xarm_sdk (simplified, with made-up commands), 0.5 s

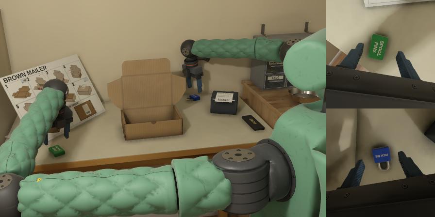R 1035 -168 64, 3 -16 -99, -99 -14 -1, 74. L 784 564 63, 26 7 -96, 25 -97 0, 72. Camera -534 713 698, 84 -38 -38, -42 -91 -2
right.set_servo_cartesian([1035.3, -167.8, 63.8, -179.7, -9.6, -81.8])
right.set_gripper_position(569)
left.set_servo_cartesian([784.1, 564.1, 62.9, 180.0, -15.5, 14.5])
left.set_gripper_position(553)

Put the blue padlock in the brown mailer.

right.set_servo_cartesian([1034.6, -170.8, 18.8, -180.0, -9.9, -83.4])
right.set_gripper_position(446)
left.set_servo_cartesian([784.3, 564.0, 62.6, 180.0, -15.5, 14.5])
